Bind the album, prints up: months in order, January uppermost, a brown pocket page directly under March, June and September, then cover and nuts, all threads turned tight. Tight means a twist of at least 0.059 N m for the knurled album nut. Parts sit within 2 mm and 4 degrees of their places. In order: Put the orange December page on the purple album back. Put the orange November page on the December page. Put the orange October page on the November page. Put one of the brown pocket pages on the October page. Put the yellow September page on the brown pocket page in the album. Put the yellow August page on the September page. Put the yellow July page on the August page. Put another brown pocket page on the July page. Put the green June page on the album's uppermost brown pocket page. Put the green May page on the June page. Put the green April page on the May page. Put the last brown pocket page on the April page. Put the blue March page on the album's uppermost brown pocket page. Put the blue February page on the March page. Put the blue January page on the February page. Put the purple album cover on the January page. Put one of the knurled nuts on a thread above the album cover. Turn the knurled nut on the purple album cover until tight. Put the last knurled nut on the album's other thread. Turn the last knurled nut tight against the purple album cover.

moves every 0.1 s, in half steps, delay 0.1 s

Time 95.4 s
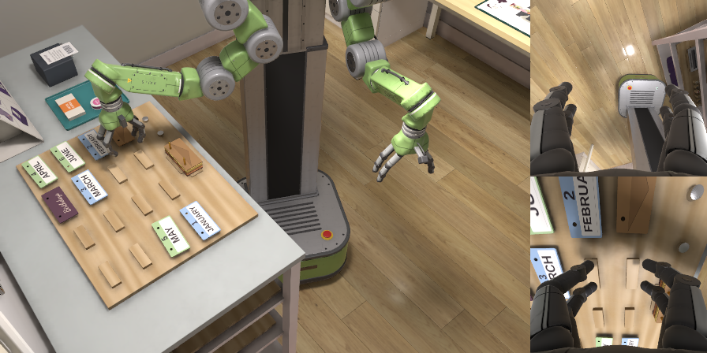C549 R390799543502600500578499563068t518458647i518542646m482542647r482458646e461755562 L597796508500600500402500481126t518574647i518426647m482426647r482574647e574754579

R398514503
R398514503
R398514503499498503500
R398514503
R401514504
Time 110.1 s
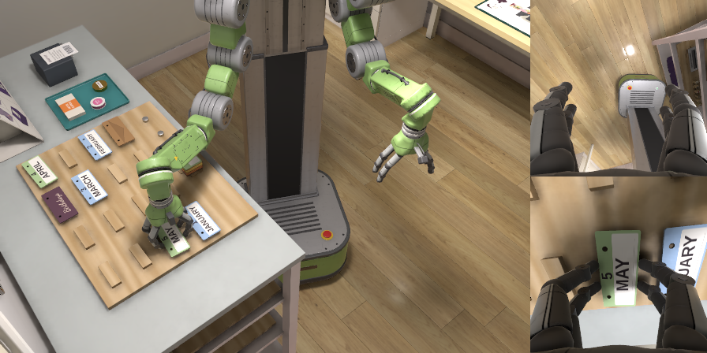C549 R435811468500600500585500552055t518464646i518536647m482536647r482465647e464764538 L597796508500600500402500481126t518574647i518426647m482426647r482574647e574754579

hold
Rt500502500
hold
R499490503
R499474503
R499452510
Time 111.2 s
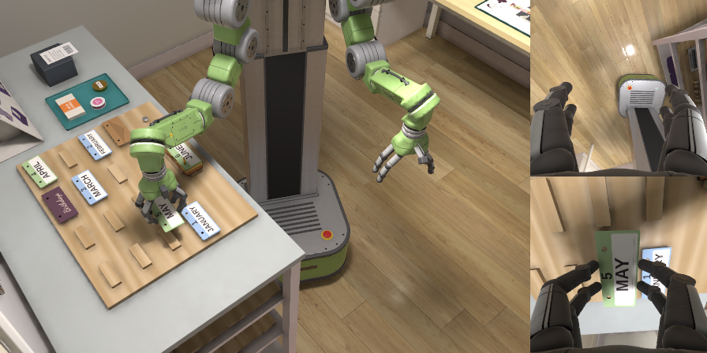C549 R431796483500600499584500554054t518465647i518535646m482535646r482465646e466758548 L597796508500600500402500481126t518574647i518426647m482426647r482574647e574754579

R469500606503496501500
R471500607503496501500
R478500607503496501500
R484500608503496501500
R496502609502496499500e554478554 Le500502500
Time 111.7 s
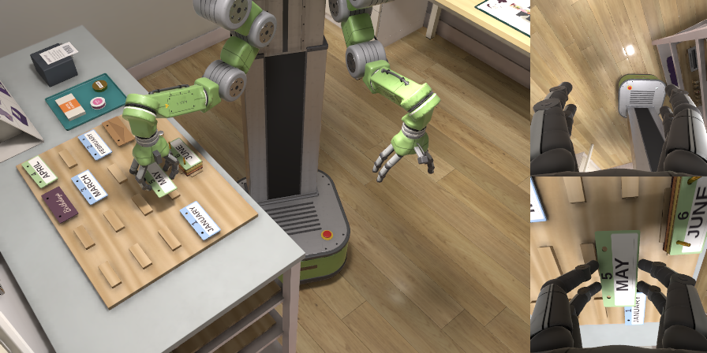C549 R424796509500600499582501557054t518465647i518535646m482535646r482465646e473757562 L597796508500600500402500481126t518574647i518426647m482426647r482574647e574754579

R512502609502496499500e565482553
R533502601503496501500
R554504589503496501500e579500549
R560504572503496501500e573506543 Le499490503
R552504551
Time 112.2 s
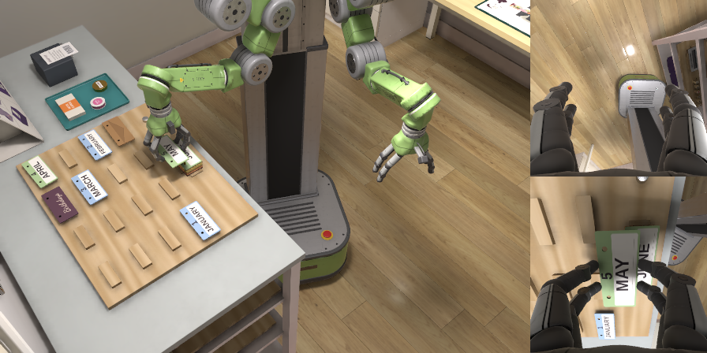C549 R432797535500600499580501560054t518465647i518535646m482535646r482465646e491754576 L597796509500600500402500481126t518574647i518426647m482426647r482574647e574755579

R534502531502498499500
R514504513e511506507 Le500498500
hold
hold
hold
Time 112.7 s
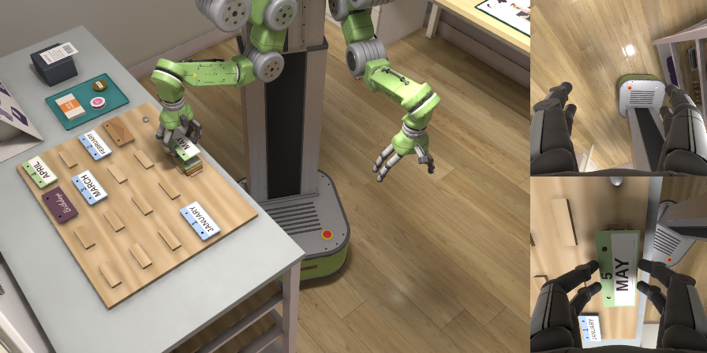C549 R438797540500600500579501561054t518465647i518535646m482535646r482465646e500756581 L597796508500600500402500481126t518574647i518426647m482426647r482574647e574753579

hold
hold
R498504501
R498512501
R498518501
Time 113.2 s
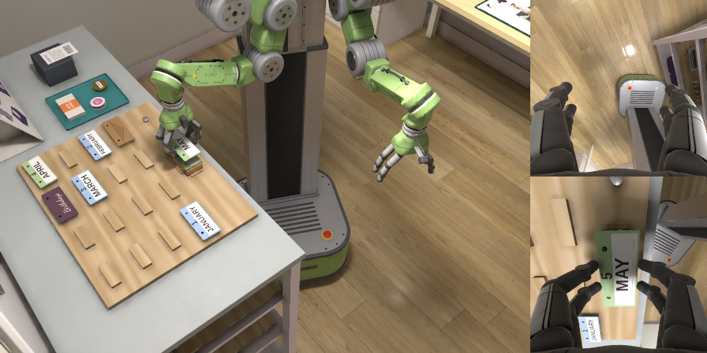C549 R438798540500600500579500561054t518465647i518535646m482535646r482465646e500756581 L597796509500600500402500481126t518574647i518426647m482426647r482574647e574753579

R500518500
R500520500
R500526500
R498528501
R499520503
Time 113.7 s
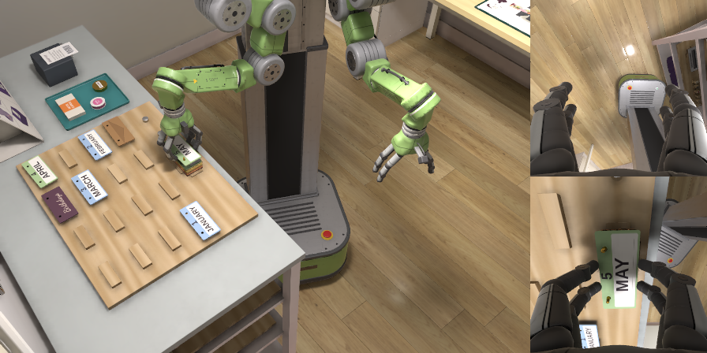C549 R438805540500600500579500561054t518465647i518535646m482535646r482465646e500760582 L597796509500600500402500481126t518574647i518426647m482426647r482574647e574753579

R501508502
hold
hold
hold
hold
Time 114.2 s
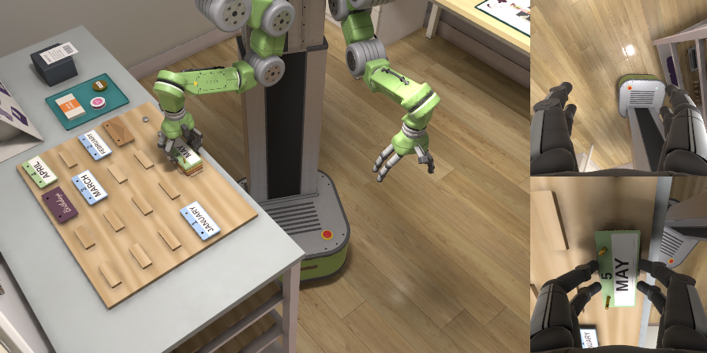C549 R438806540500600500579500561054t518465647i518535646m482535646r482465646e501760582 L597796509500600500402500481126t518574647i518426647m482426647r482574647e574753579

hold
Rt500501500i500499500m500499500r500501500
Rt500499500i500499500m500499500r500500501
Ri500501500m500501500r500499500
Rt500498500i500502500m500502500r500498500
Rt500498500i500503500m500503500r500498499
Rt500497500i500504500m500504500r500497500
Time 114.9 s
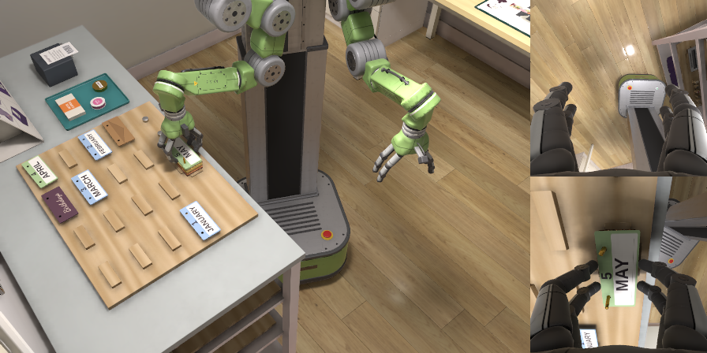C549 R438806540500600500579500561057t518463647i518536646m482536646r482463647e501760582 L597796509500600500402500481126t518574647i518426647m482426647r482574647e574753579

Rt500495500i500505500m500505500r500495500
hold
Ri500503500m500503500
hold
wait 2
R498486501
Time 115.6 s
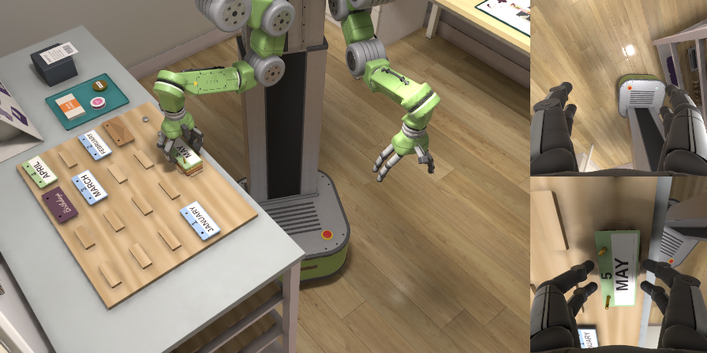C549 R438806540500600500579500561068t518458647i518542646m482542646r482458647e501760582 L597796509500600500402500481126t518574647i518426647m482426647r482574647e574753579

R498464501
R481454499e479490480
R447458496e454496457
R414472492e433494444 Le500506500
R397488490500498500500
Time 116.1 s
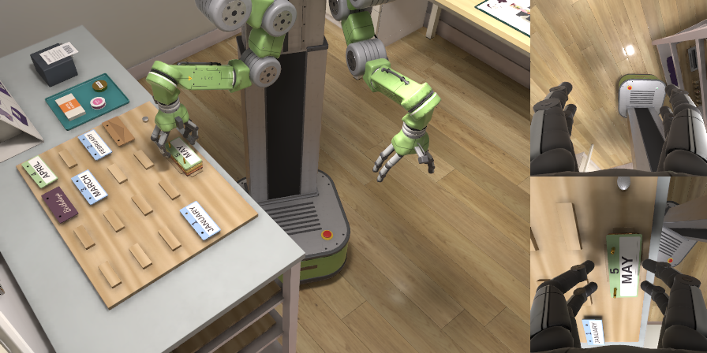C549 R430797540500600500579500561068t518458647i518542646m482542646r482458647e492758574 L597795509500600500402500481126t518574647i518426647m482426647r482574647e574753579

R394500487
R392504488500498500500
R393506490
R393508490499498503500
R393508490499496503500
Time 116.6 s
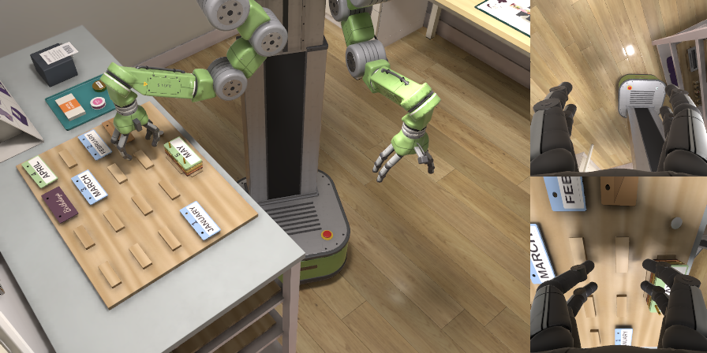C549 R404797537501600500579499562068t518458647i518542646m482542646r482458647e472757564 L597796508500600500402500481126t518574647i518426647m482426647r482574647e574753579

R393510490
R392510488
R392510488500498504500
R395510489
R395510489499498503500
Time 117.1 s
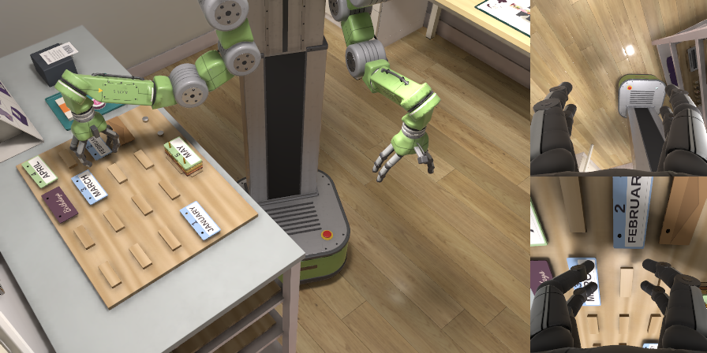C549 R372800533501600501577499564068t518458647i518542646m482542646r482458647e440755555 L597795508500600500402500481126t518574647i518426647m482426647r482574647e574753579

R395510489
R393510490498498504500
R395510489
R395510489500498504500e408434481
R411512489e418426482
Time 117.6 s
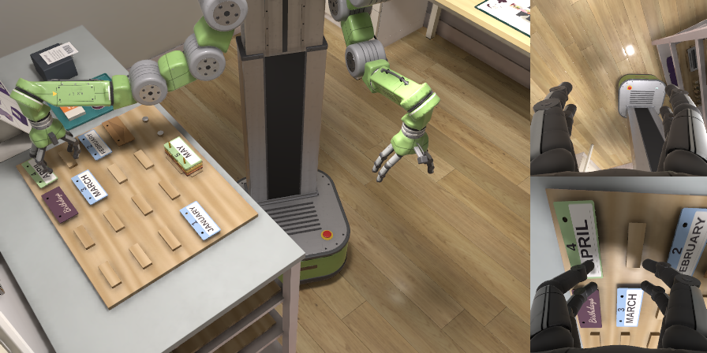C549 R346803531502600500576498565068t518458647i518542646m482542646r482458647e419747551 L596795508500600500402500481126t518574647i518426647m482426647r482574647e574753579

R437518490
R465516495498500504500
R487506498
hold
hold
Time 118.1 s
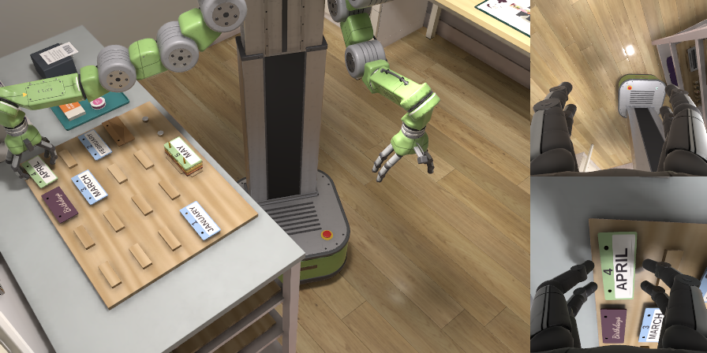C549 R330807529501600500575499566068t518458647i518542646m482542646r482458647e404733548 L596795508500600500402500481126t518574647i518426647m482426647r482574647e574754579

hold
hold
hold
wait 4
R503498501
hold
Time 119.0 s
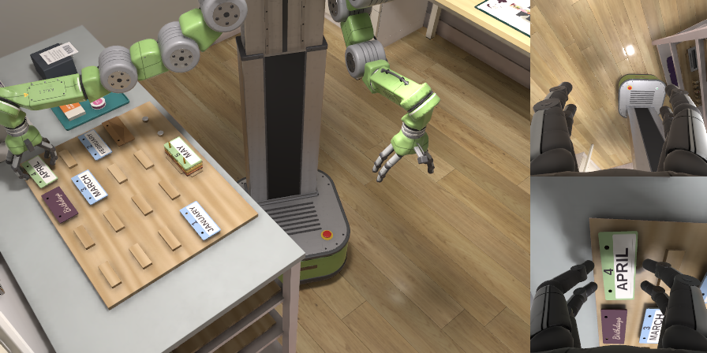C549 R330807529500600500575500566068t518458647i518542646m482542646r482458647e405733548 L597795508500600500402500481126t518574647i518426647m482426647r482574647e574754579

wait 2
R505508501
R505518501
R504520500
R503514501
hold
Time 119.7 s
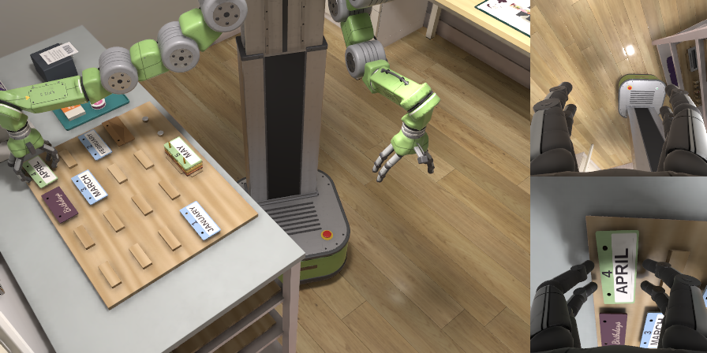C549 R331810529500600500575500566068t518458647i518542646m482542646r482458647e405734548 L597795508500600500402500481126t518574647i518426647m482426647r482574647e574754579

hold
hold
R501498502
hold
hold
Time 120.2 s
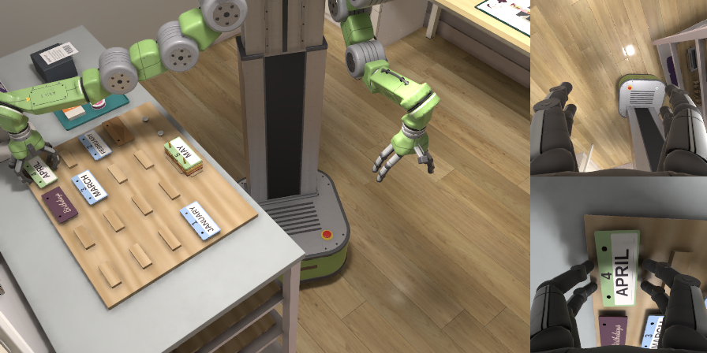C549 R331811529500600500575500566068t518458647i518542646m482542646r482458647e404735547 L597795508500600500402500481126t518574647i518426647m482426647r482574647e574754579

Rt500503500i500497500m500497500r500503500
Rt500508500i500491500m500492500r500508500
Rt500502500i500498500m500498500r500502500
Rt500502500i500497500m500497500r500503500
Rt500504500i500497500m500497500r500504500
Ri500495500m500495500r500505500
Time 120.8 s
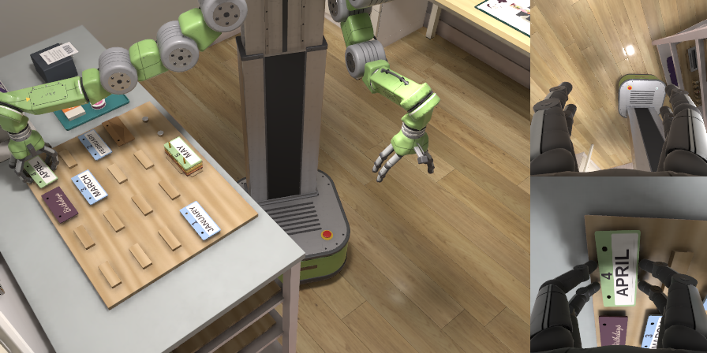C549 R331811529500600500575500566059t518463647i518537646m482537646r482463647e404734547 L597795508500600500402500481126t518574647i518426647m482426647r482574647e574754579

Rt500505500i500495500m500495500r500505500
Rt500501500i500499500m500498500r500502500
R504494502t500502500i500497500m500498500r500503500
R504480502
R504462502
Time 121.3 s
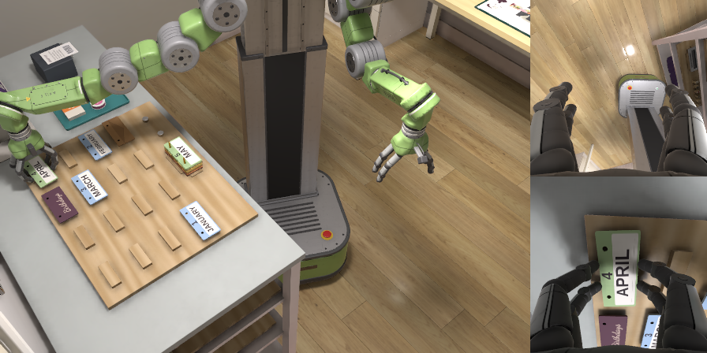C549 R331811529500600500575500566054t518465647i518535647m482535647r482465647e405735548 L596795508500600500402500481126t518574647i518426647m482426647r482574647e574754579

R518438503t500502499
R538426506
R572448509
R601478511500502500500
R614494513
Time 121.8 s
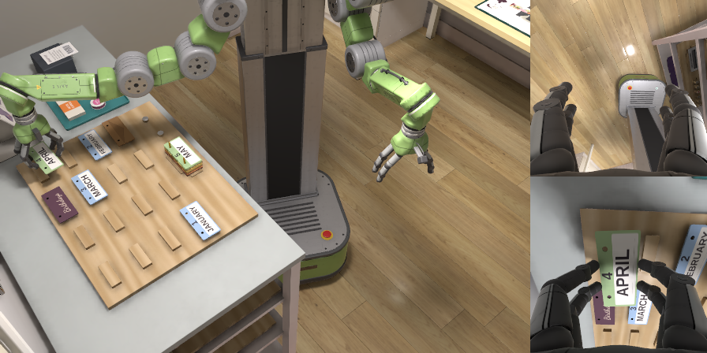C549 R342797530499600500576501565054t518466646i518535647m482536647r482466647e414739549 L596795508500600500402500481126t518574647i518426647m482426647r482574647e574754579

R614498513501502497500
R614502513
R612504514500502496500
R612502514
R614502513501502497500
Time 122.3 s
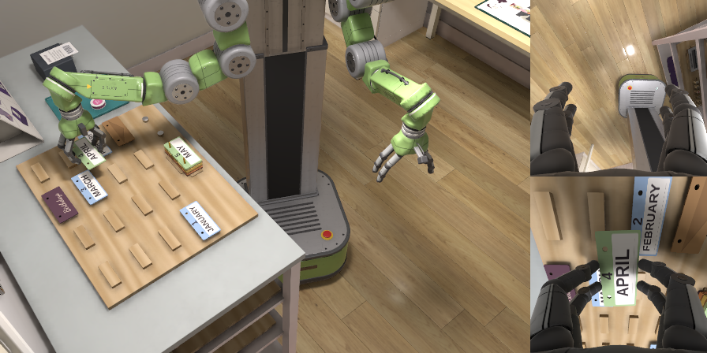C549 R375796534499600499577502564054t518466646i518535647m482536647r482466647e447753557 L596795508500600500402500481126t518574647i518426647m482426647r482574647e574754579

R614502513
R615502515501502497500
R612502514
R612504514502502496500
R612504514502502496500
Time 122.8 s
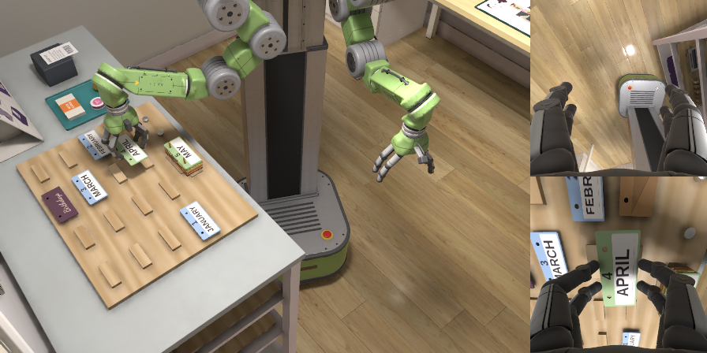C549 R406797537498600500578501562054t518466646i518535647m482536647r482466647e475755565 L597796508500600500402500481126t518574647i518426647m482426647r482574647e574754579

R614502513500502496500
R612502514500502496500
R606504513501502497500e579502554 Le500498500
R589504511
R565502509
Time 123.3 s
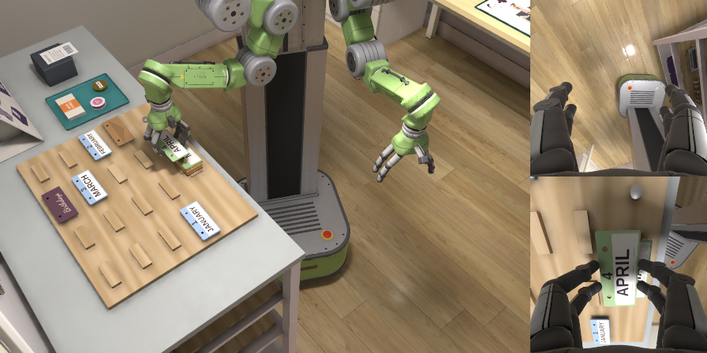C549 R432797540499600500579501561054t518466646i518535647m482536647r482466647e494755576 L597796509500600500402500481126t518574647i518426647m482426647r482574647e574754579

R534502506
hold
hold
hold
hold
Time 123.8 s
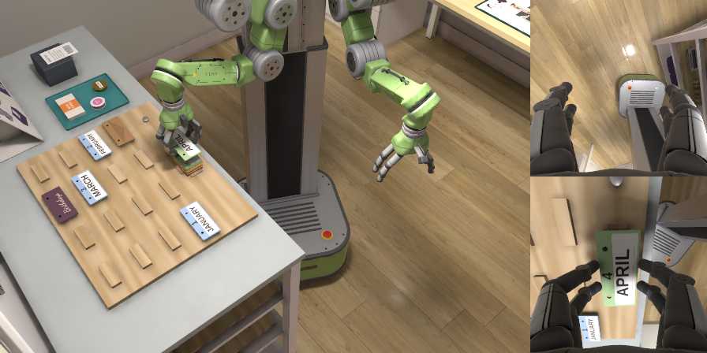C549 R438797540500600500579500561054t518466646i518535647m482536647r482466647e500755581 L597796508500600500402500481126t518574647i518426647m482426647r482574647e574754579

hold
hold
R500500500
R497502499
R497504499
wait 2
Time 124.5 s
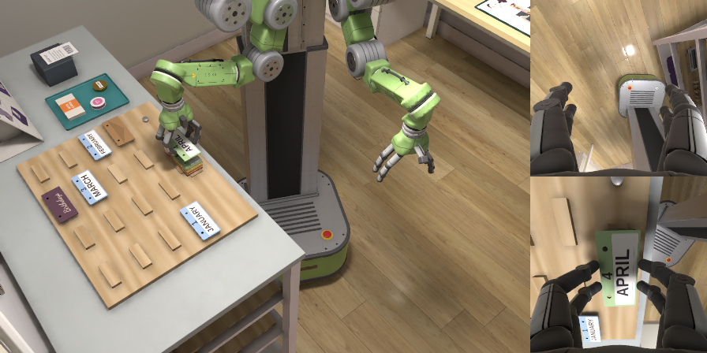C549 R438797540500600500579500561054t518466646i518535647m482536647r482466647e499755581 L597796508500600500402500481126t518574647i518426647m482426647r482574647e574754579

hold
R498502501500502500500
R498504501
R498510501
R498516501
R500518500
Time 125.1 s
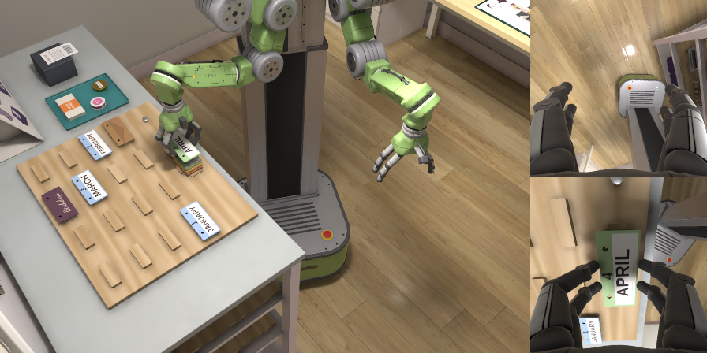C549 R438799540500600500580500560054t518466646i518535647m482536647r482466647e499756581 L597796509500600500402500481126t518574647i518426647m482426647r482574647e574754579

R500518500
R498520501
R498522501
R501516502
hold
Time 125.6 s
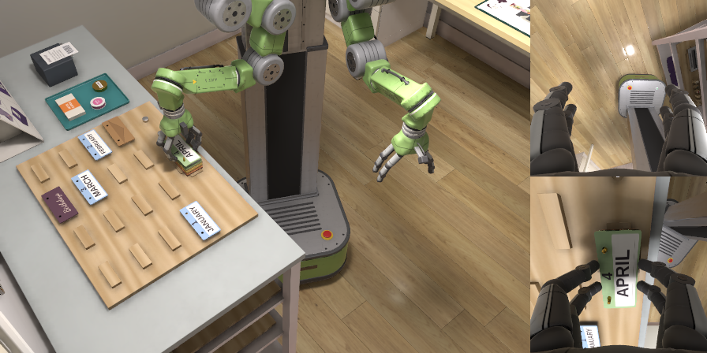C549 R438804540500600500580500560054t518466646i518535647m482536647r482466647e500759581 L597796509500600500402500481126t518574647i518426647m482426647r482574647e574754579

hold
hold
hold
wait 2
Rt500501500i500499500m500498500r500501500
Rt500499500i500499500m500499500r500501500
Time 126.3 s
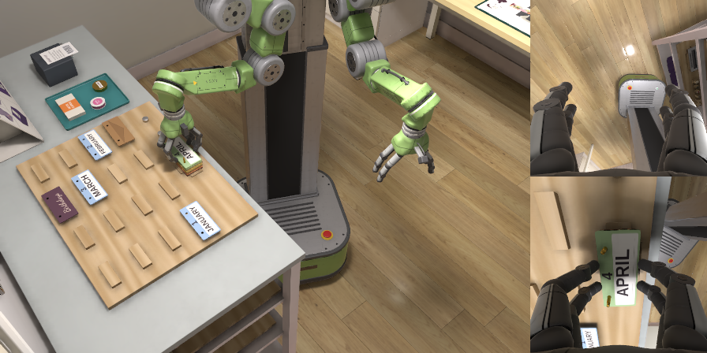C549 R438805540500600500580500560054t518466646i518535647m482536647r482466647e500759582 L597796508500600500402500481126t518574647i518426647m482426647r482574647e574754579

Ri500501500m500501500r500499500
Rt500498500i500502500m500502500r500498500
Rt500498500i500503500m500503500r500497500
Rt500497500i500504500m500504500r500497500
Rt500494500i500505500m500505500r500494500
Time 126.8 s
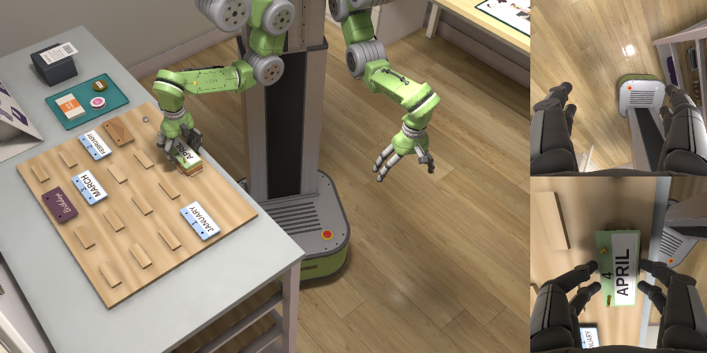C549 R438805540500600500580500560058t518463646i518538647m482538647r482463647e500759582 L597796509500600500402500481126t518574647i518426647m482426647r482574647e574754579

hold
hold
hold
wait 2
R498486501
R498464501e494492494
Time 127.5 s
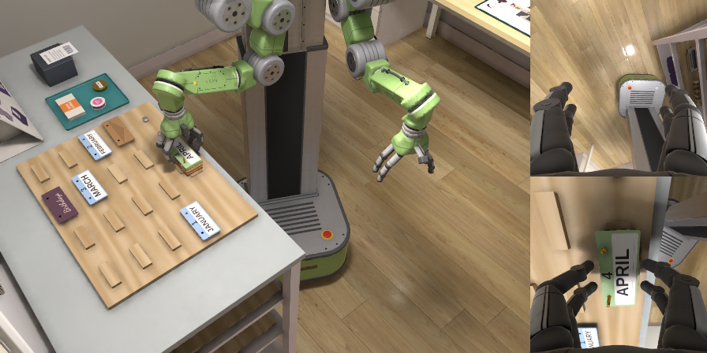C549 R438805540500600500580500560068t518458646i518542647m482542647r482458647e500759582 L597796509500600500402500481126t518574647i518426647m482426647r482574647e574754579

R482456513e491488480
R446464531500502500500
R418480545
R404492553500502500500
R400500555
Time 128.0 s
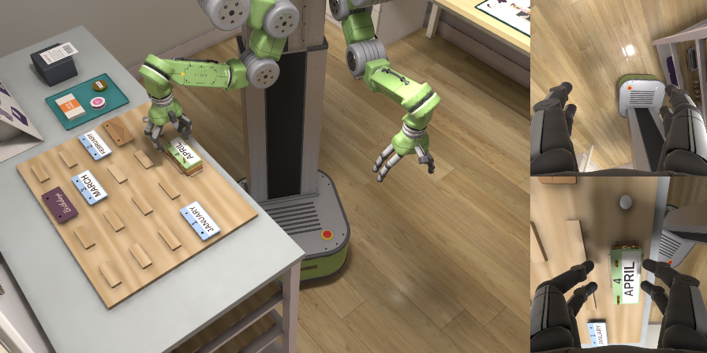C549 R425796547500600500580500560068t518458646i518542647m482542647r482458647e492756570 L597796508500600500402500481126t518574647i518426647m482426647r482574647e574753579

R401506557501502502500
R405514555501502502500
R405522555501502502500
R405526555
R405528552501502502500
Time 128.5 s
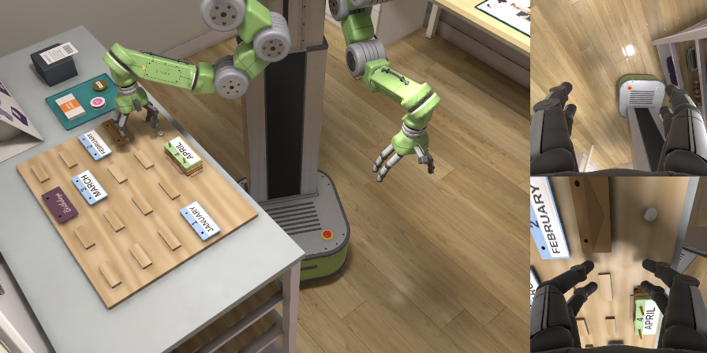C549 R401799560501600499581500558068t518458646i518542647m482542647r482458647e475757565 L597795508500600500402500481126t518574647i518426647m482426647r482574647e574753579

R421528543
R444530530
R469524518
R488510507
hold
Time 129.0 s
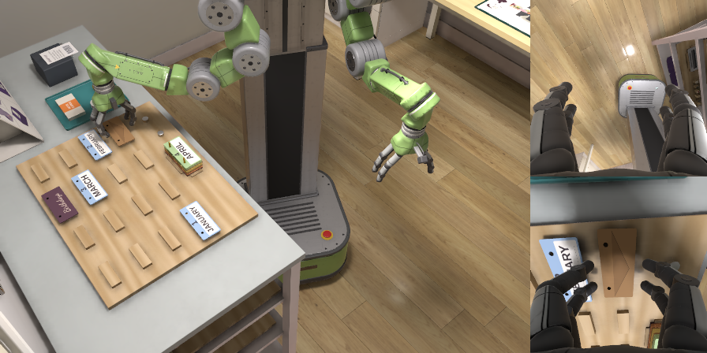C549 R383807571501600500582499558068t518458646i518542647m482542647r482458647e458759566 L596795509500600500402500481126t518574647i518426647m482426647r482574647e574753579

hold
hold
R501500502
hold
hold
hold
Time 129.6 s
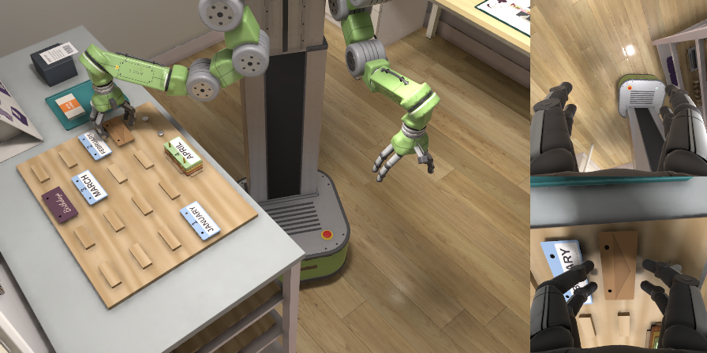C549 R383807571500600500582500558068t518458646i518542647m482542647r482458647e458760566 L597795508500600500402500481126t518574647i518426647m482426647r482574647e574753579

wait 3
R501498502
hold
hold
R502510499501502502500
R503522498
R503522498
R501514502
R501508502
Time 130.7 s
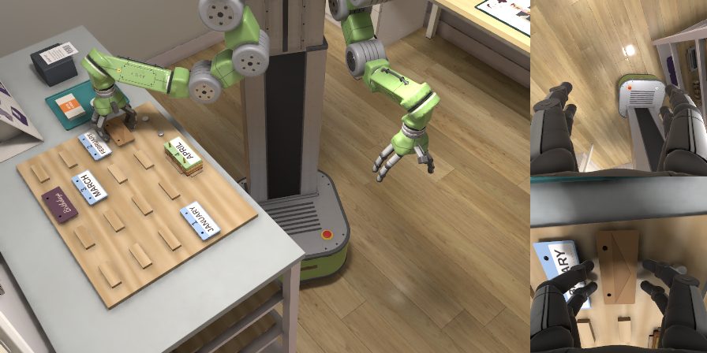C549 R383810570500600500582500557068t518458646i518542647m482542647r482458647e459761566 L597795508500600500402500481126t518574647i518426647m482426647r482574647e574753579

hold
hold
hold
Rt500506500i500494500m500494500r500505500
Rt500511500i500489500m500489500r500511500
Rt500502500i500497500m500497500r500503500
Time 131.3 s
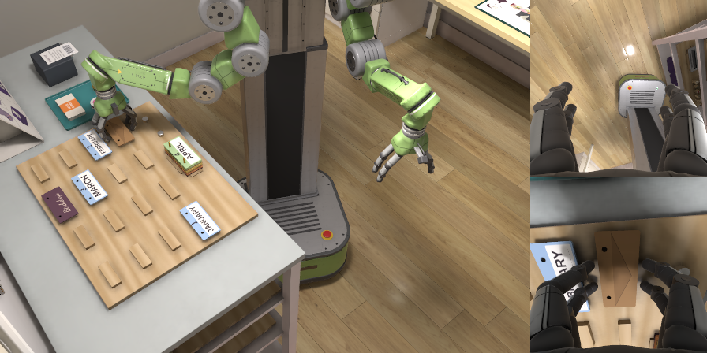C549 R383812570500600500582500557063t518461646i518539647m482540647r482460647e459762566 L597795508500600500402500481126t518574647i518426647m482426647r482574647e574753579

Rt500501500i500499500m500499500r500501500
Rt500502500i500497499m500497499r500503499
hold
hold
Ri500497500m500497500
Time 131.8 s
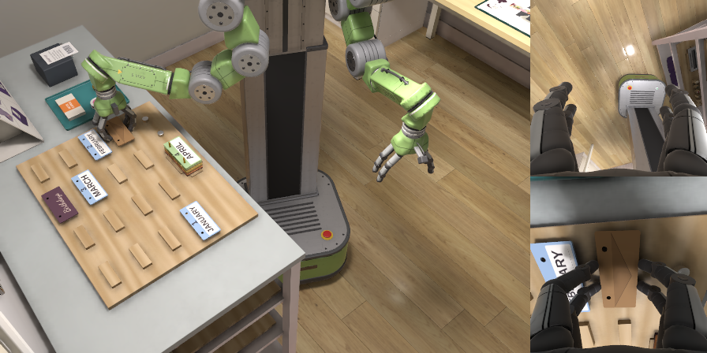C549 R383812570500600500582500557054t518465647i518535646m482535646r482465647e459762566 L597795509500600500402500481126t518574647i518426647m482426647r482574647e574753579

R501490502r500503500
R501476502
R506456499
R513434495
R532434484500498500500
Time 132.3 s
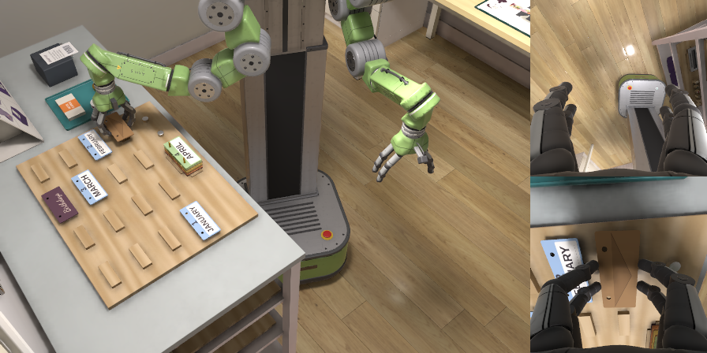C549 R384804570499600500582500557054t518465647i518535647m482535647r482465647e459760566 L596795509500600500402500481126t518574647i518426647m482426647r482574647e574753579

R563458466
R584482454499498498500
R590496453499498498500
R592500452
R591502450499498498500
